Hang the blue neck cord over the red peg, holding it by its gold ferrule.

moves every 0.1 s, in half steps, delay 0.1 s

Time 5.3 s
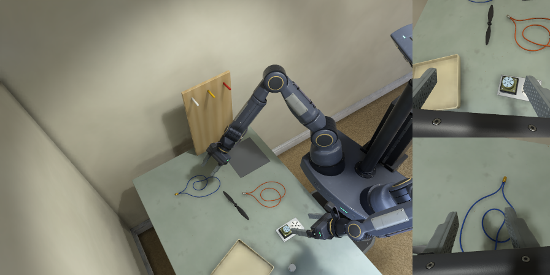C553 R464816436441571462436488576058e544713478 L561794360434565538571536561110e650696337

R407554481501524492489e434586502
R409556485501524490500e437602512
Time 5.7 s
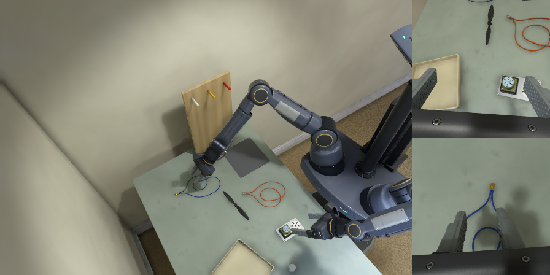C553 R445828432440575472450491586037e530731478 L561794360434565538571536561110e650696337

R417566482500524482500
R425566483502522480500
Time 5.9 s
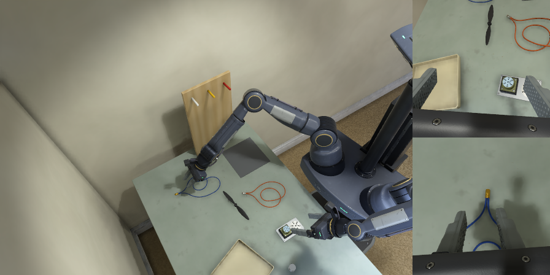C553 R436835430442578477457494590037e524743477 L561794360434565538571536561110e650696337

R439562488502518478500
R457550490502514480500
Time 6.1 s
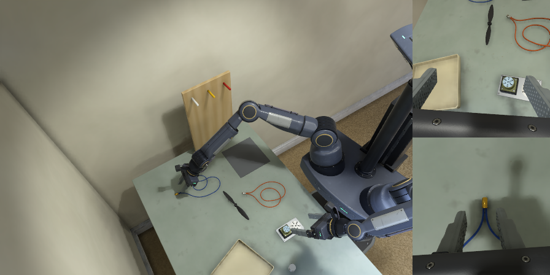C553 R426844428448584483465498594037e517761469 L561794360434565538571536561110e650696337

R475534494501510486500
R490514497
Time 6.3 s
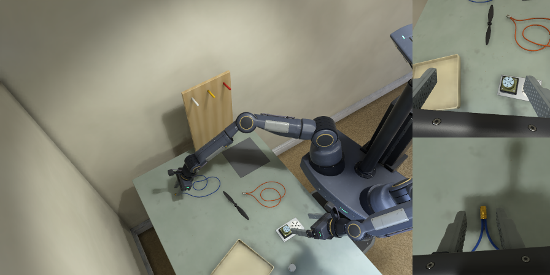C553 R422849427454588485469500595037e516769463 L561794360434565538571536561110e650696337

R498502502500502498500
hold
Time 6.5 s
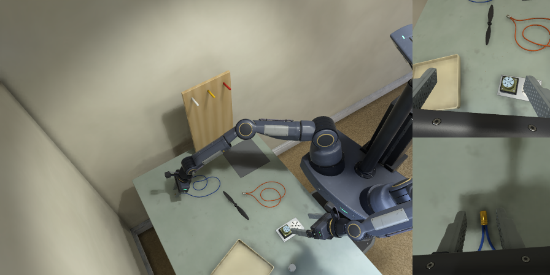C553 R421850427455588486470500595037e516770462 L561794360434565538571536561110e650696337

hold
R502496498500500502496
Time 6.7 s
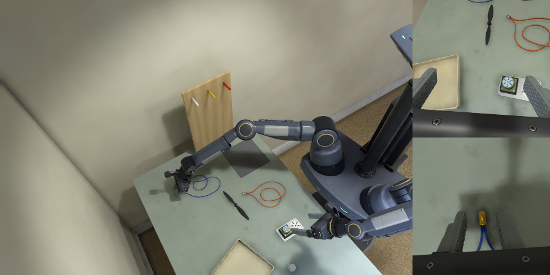C553 R421850427456589486471500596037e516771462 L561794360434565538571536561110e650696337

R502500500
R502504502500500500494
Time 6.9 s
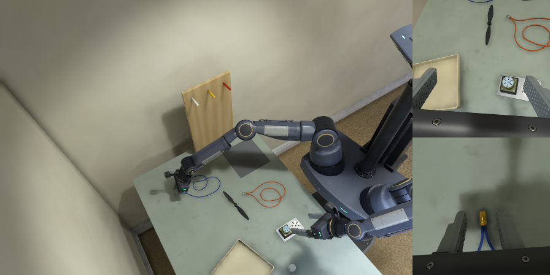C553 R421850427455588486471500596037e516771462 L561794360434565538571536561110e650696337

R502508500
R500506498500498500497
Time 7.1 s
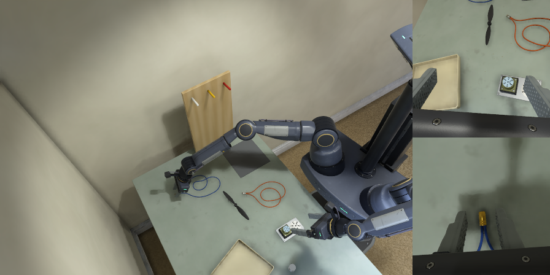C553 R421851427455588486471500596031e516771462 L561794360434565538571536561110e650696337

R500506500
R502506500500500502497
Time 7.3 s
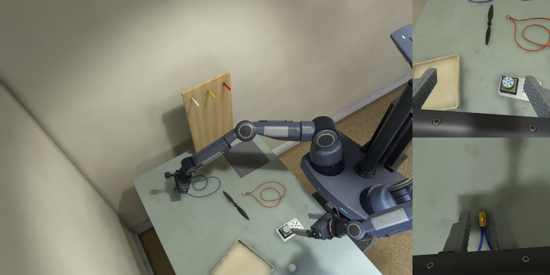C553 R420852427456588486470500595028e516772461 L561794360434565538571536561110e650696337

R502506500
R500506502
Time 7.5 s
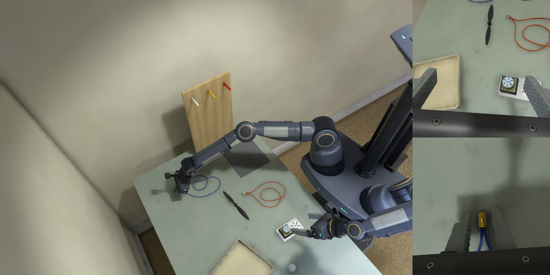C553 R420853427455588486470500595025e516773461 L561794360434565538571536561110e650696337

R502506502
R502506500
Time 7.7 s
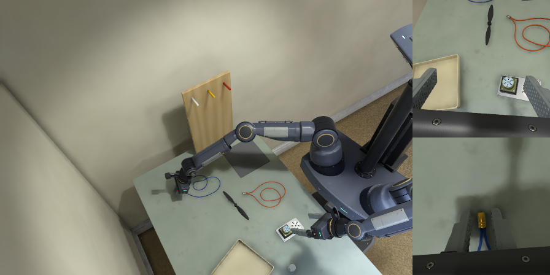C553 R420854427455588486470500595025e516774461 L561794360434565538571536561110e650696337

R502508498
R502508498
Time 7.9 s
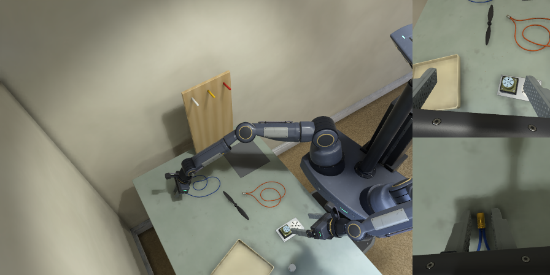C553 R420855427455588486470500595025e516775461 L561794360434565538571536561110e650696337

R504506500
R502508500
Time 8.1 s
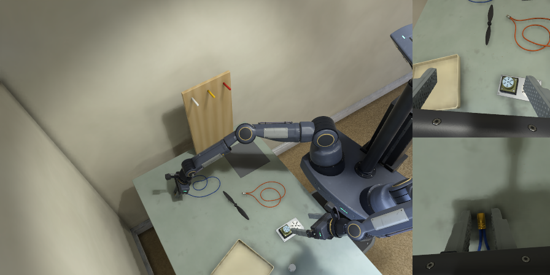C553 R420856427455588486470500595025e516775460 L561794360434565538571536561110e650696337

R502498500
hold
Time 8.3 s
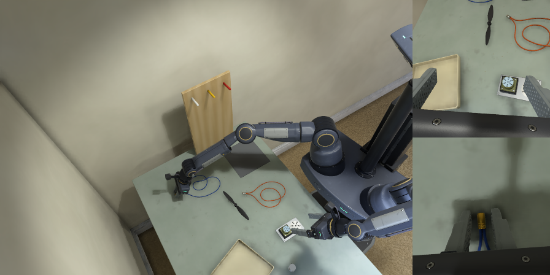C553 R420856427455588486470500595024e516776460 L561794360434565538571536561110e650696337

hold
hold
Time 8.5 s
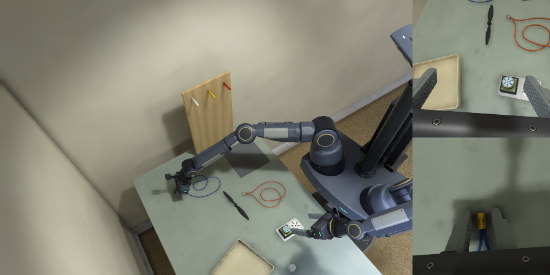C553 R420856427455588486470500595024e516776460 L561794360434565538571536561110e650696337

hold
hold
R502496500500500500475
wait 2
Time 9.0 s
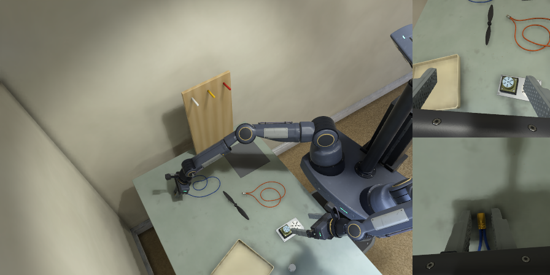C553 R420856427455588486470500595025e516776460 L561794360434565538571536561110e650696337

hold
hold
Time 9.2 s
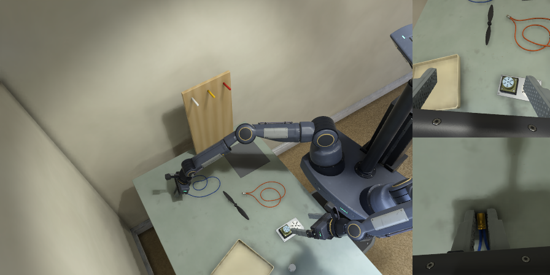C553 R420855427455588486470500595009e516776460 L561794360434565538571536561110e650696337

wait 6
R504496500
R506494501
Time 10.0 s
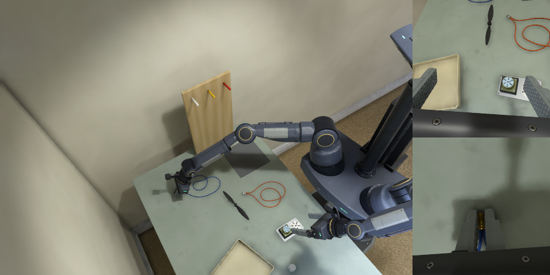C553 R420855427455588486470500595008e516776460 L561794360434565538571536561110e650696337

hold
hold
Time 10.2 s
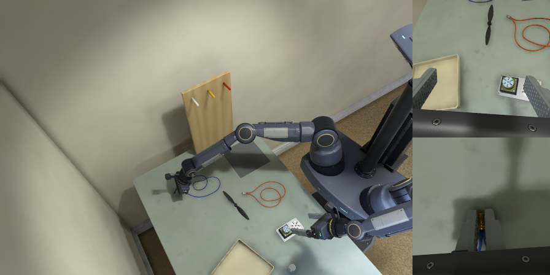C553 R420855427455588486470500595008e516775461 L561794360434565538571536561110e650696337

hold
R514474501502500502500
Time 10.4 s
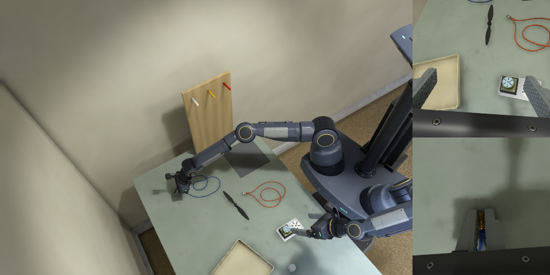C553 R420855427455588486470500595008e516775461 L561794360434565538571536561110e650696337

R526448505502502502500
R537420510504506504500
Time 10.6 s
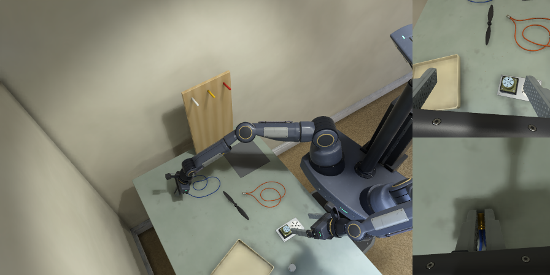C553 R421854427455588486470500595008e516772462 L561794360435565538571536561110e650696337

R545406512503508506500
R549394513505510509500
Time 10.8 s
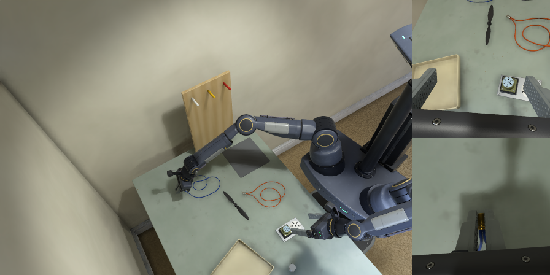C553 R424846428453587488472498596008e517762466 L561794360434565538571536561110e650696337

R547392513505512509500
R545392510505512509500
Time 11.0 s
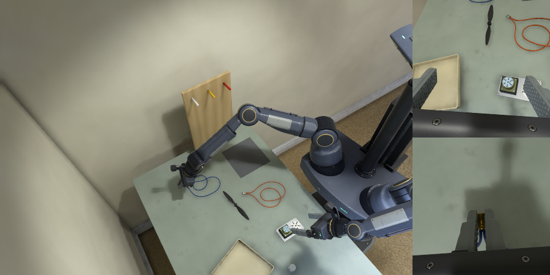C553 R429835430450586491475496597008e520749469 L561794360435565538571536561110e650696337

R543388510505514509500
R541388510507514509500
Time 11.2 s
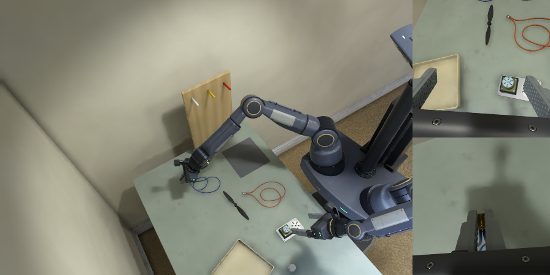C553 R434825431447584495480493598008e524738470 L561794360435565538571536561110e650696337

R539388512507514511500
R539386512507516513500
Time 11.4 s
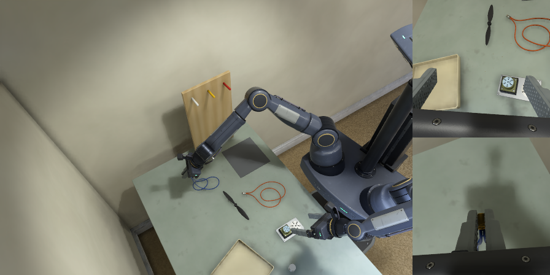C553 R439810432443582501486490599008e533723469 L561794360435565538571536561110e650696337

R537388512507516513500
R537388512509516513500
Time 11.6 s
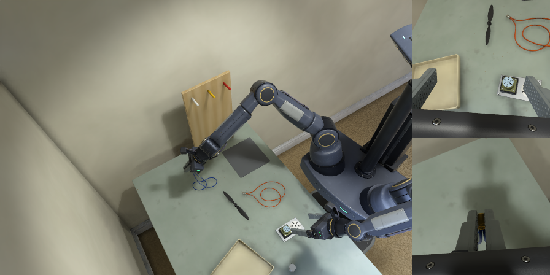C553 R442802433440580504491488599008e536719469 L561794360435565538571536561110e650696337

R537384514509516513500
R535388513509516513500
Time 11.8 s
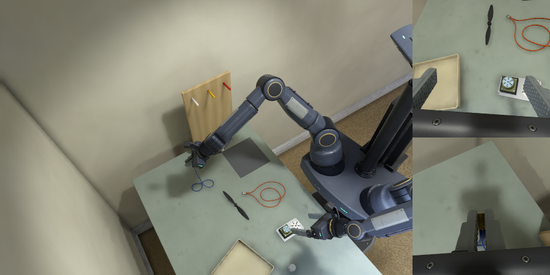C553 R445790435437577510497484599008e542712469 L561794360435565538571536561110e650696337

R535386515509518515500
R536386518509518515500
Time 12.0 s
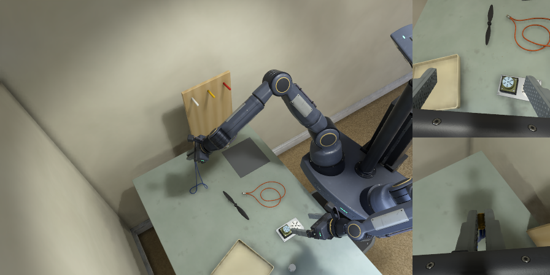C553 R449779436434573516504482598008e548707468 L561794360434565538571536561110e650696337

R536386520509518515500
R538386522509520515500
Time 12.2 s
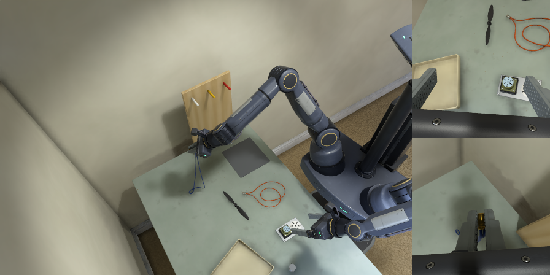C553 R452767438431569522511479597008e554703468 L561794360434565538571536561110e650696337

R538386524510520517500
R538386526510520519500
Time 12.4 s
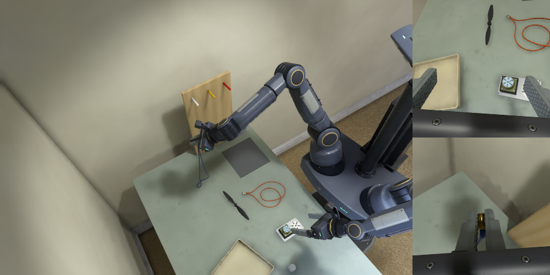C553 R457752441429563531521476595008e561698469 L561794360434565538571536561110e650696337

R537390530510520519500
R539388532508522519500
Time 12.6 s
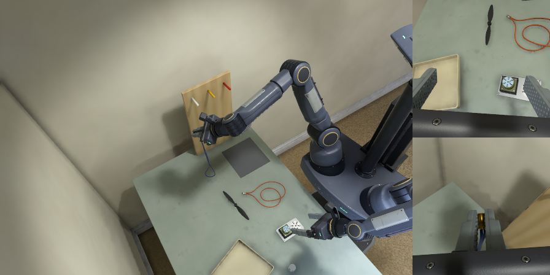C553 R460744443428559537527475593008e563697469 L561794359434565538571536561110e650696337

R541392534510522519500
R543394536510522519500
